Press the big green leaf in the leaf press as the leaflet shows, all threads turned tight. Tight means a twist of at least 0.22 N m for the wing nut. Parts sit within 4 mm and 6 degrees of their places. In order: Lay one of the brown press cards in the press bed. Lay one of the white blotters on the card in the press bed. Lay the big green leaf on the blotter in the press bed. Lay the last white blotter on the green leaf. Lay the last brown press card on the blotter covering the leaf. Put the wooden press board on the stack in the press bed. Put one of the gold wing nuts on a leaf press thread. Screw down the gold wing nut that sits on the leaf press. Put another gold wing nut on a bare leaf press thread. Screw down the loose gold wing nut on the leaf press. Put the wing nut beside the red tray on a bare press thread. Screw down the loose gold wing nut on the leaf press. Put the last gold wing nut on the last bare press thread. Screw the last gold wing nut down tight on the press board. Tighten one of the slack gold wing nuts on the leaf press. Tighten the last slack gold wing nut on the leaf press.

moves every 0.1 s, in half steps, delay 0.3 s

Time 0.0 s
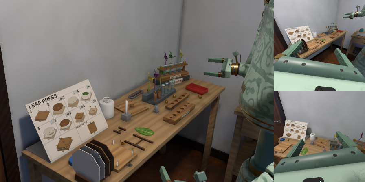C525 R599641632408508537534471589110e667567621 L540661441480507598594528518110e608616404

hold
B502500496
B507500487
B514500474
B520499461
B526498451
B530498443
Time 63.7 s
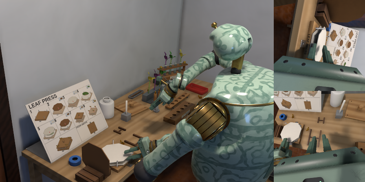C525 R527692602439578515524500597020e615627636 L497726547410543512461411525022e518691474

L526492482e513510489
L513494489
hold
L500500500
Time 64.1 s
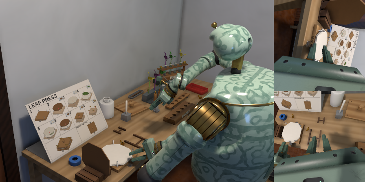C525 R527692602439578515524500597020e615627636 L503724542411543512461412525022e521694470

hold
hold
hold
hold
hold
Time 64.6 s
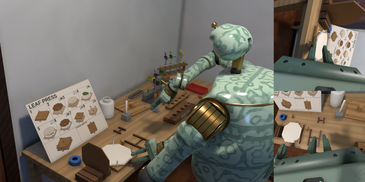C525 R527692602439578515525500597020e615627636 L504724541411543512461412525022e522694470

hold
L502500501
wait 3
L496492499494506498500
L493480496488514499500
L483464493478526496500
L476450491471536494500
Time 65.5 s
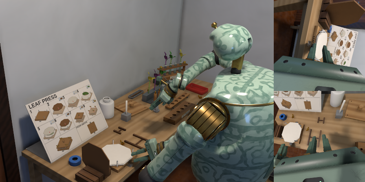C525 R527692602439578515524500597020e615627636 L504724542411543512461412526022e521694469

L472442490466540495500
L472440488464542494500e420424475
L473438486462544493500
L471438485462546493500
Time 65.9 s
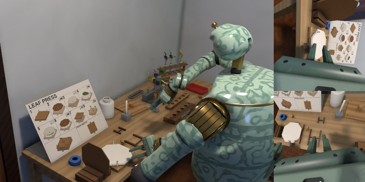C525 R527692602439578515524500597020e615627636 L500716540416549523466420549022e508685464

L472440488462544493500
L473442486464542494500
L471446484464542494500
L466454480464542494500
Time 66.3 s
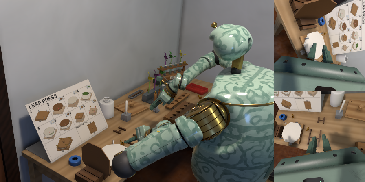C525 R527692602439578515524500597020e615627636 L495703537428560534485438577022e493665458

L458466471464546494500
L448478462463546492500
L443486459462546493500
L445490459464544494500
